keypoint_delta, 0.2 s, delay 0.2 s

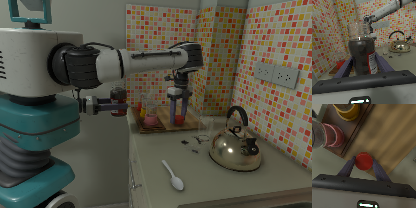R 129 392 952, 0 100 0, 77 0 64, 64. L -140 309 919, 95 0 32, 32 1 -95, 76. Base. Camera 437, 2 32 95, 100 -5 0

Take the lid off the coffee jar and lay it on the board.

R501515501483500485522499513 L500500500496498509503498490 B500500500
